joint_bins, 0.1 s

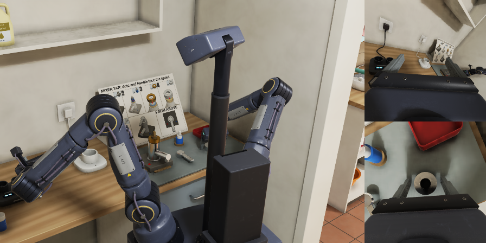R joints 39 34 31 102 108 -32 46, 547 -345 846, 45 -8 -89, -17 -99 0, 80. L joints 67 0 -9 115 78 90 69, 335 447 1091, 93 -36 -7, -31 -86 40, 110. Torso joints 455. Base. Camera -1034 662 1843, 80 -43 -42, -46 -89 4

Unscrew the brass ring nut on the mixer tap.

129 126 131 127 132 126 124 184 128 128 128 128 128 128 128 255 128 128 128 128
